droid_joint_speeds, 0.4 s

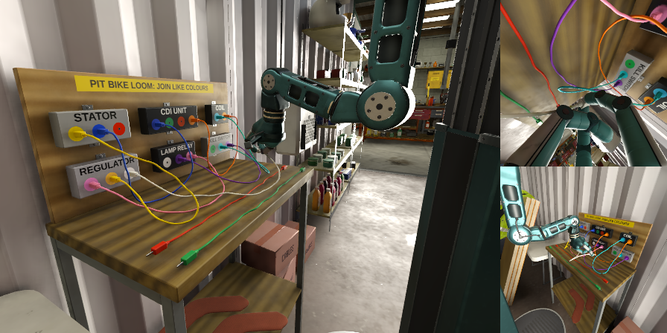R joints 25 -7 118 -5 -103 28, 380 -211 102, 44 -61 -66, 39 -53 76, 20, tips 0 30 106, 9 5 149, -13 8 152. Torso joints 806. Base. Camera 203 560 267, 25 -93 -27, -97 -25 -2

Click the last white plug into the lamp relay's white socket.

[-0.45, 0.26, -0.34, 0.06, 0.14, -0.40, 0.96, 0.000, 0.000, 0.000, 0.000, 0.000, 0.000, 0.000, 0.000, 0.000, 0.000, 0.000, 0.000, 0.000]
